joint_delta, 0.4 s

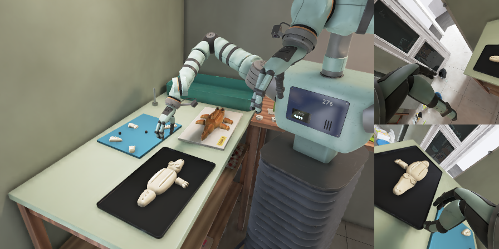R joints 96 119 -114 126 81 -31 35, 388 -433 945, 1 0 -100, 99 14 1, 40, tips 13 13 104, 18 66 105, 4 66 105. L joints 141 51 -90 96 130 -98 104, 467 26 1266, 0 0 -100, -100 0 0, 81, tips 13 10 103, 18 -89 104, 3 -90 105. Torso joints 244. Base. Camera 936 278 1474, -60 -65 -47, -74 67 2

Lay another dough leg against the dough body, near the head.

R480589476422702532230501t500500501i500500500m500500501 L500500500499500500500500 B500500500
